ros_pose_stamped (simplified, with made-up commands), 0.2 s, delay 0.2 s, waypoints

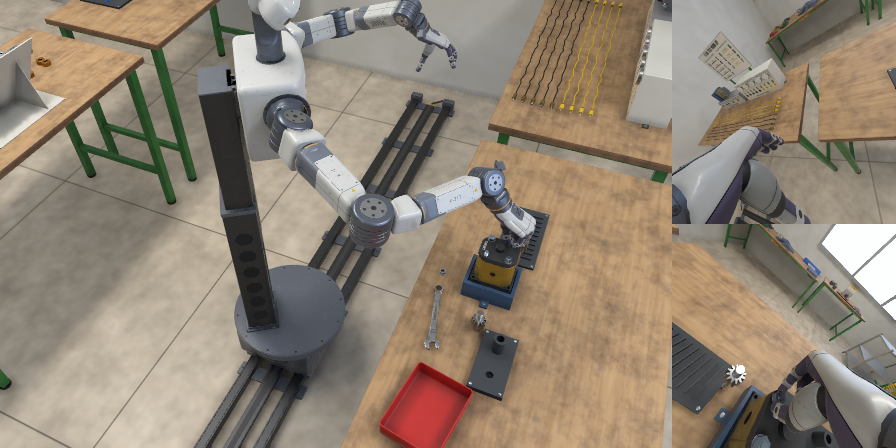R 616 -481 180, -1 0 -100, 85 -53 -1, 4, tips 16 33 124, 16 59 125, 7 44 65, -10 41 58, -21 40 53. L 590 205 298, 0 0 -100, -100 0 0, 96, tips 15 12 123, 21 -106 124, 4 -106 125, -13 -107 122, -28 -104 102. Base. Camera 9 -1438 1372, 9 68 -73, 99 -17 -3
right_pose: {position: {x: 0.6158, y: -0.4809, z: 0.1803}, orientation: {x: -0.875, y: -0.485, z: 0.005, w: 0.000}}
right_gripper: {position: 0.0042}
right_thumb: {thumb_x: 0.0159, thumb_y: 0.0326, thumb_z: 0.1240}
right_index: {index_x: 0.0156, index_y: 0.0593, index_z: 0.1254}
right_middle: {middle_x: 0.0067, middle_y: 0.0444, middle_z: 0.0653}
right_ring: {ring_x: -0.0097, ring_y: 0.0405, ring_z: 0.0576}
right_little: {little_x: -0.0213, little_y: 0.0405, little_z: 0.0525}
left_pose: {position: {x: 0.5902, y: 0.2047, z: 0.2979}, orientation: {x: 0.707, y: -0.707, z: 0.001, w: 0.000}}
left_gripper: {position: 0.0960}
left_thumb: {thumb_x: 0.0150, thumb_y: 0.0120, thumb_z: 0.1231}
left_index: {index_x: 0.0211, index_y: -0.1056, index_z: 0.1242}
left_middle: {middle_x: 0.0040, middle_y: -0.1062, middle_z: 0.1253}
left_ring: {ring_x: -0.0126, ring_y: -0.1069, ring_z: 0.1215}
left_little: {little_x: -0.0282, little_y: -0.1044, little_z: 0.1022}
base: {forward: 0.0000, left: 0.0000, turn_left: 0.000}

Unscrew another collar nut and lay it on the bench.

right_pose: {position: {x: 0.6154, y: -0.4807, z: 0.1806}, orientation: {x: -0.755, y: -0.656, z: 0.001, w: 0.000}}
right_gripper: {position: 0.0000}
right_thumb: {thumb_x: 0.0163, thumb_y: 0.0453, thumb_z: 0.1195}
right_index: {index_x: 0.0178, index_y: 0.0441, index_z: 0.1199}
right_middle: {middle_x: 0.0067, middle_y: 0.0454, middle_z: 0.0623}
right_ring: {ring_x: -0.0095, ring_y: 0.0403, ring_z: 0.0574}
right_little: {little_x: -0.0212, little_y: 0.0413, little_z: 0.0517}
left_pose: {position: {x: 0.5904, y: 0.2051, z: 0.2976}, orientation: {x: 0.707, y: -0.707, z: 0.000, w: 0.000}}
base: {forward: 0.0000, left: 0.0001, turn_left: 0.001}
